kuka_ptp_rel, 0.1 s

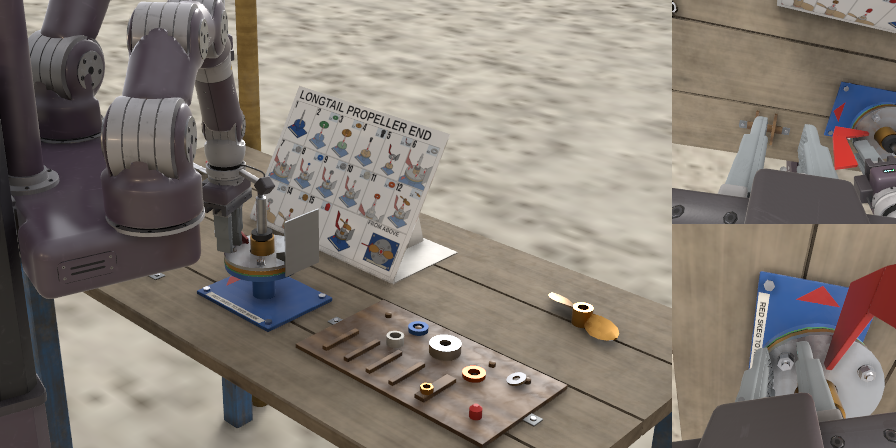R joints -55 52 35 63 0 31 -72, 326 184 106, 0 0 -100, 81 59 0, 24. L joints 33 31 5 104 0 40 -18, 401 414 307, 0 0 -100, 26 -96 0, 30. Torso joints 857. Base. Camera -368 -1420 945, 45 79 -42, 87 -50 0

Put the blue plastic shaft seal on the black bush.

R: PTP_REL {A1 0.30, A2 -2.69, A3 -0.28, A4 1.52, A5 -0.42, A6 1.44, A7 -0.20}
R: GRIP(48.6)
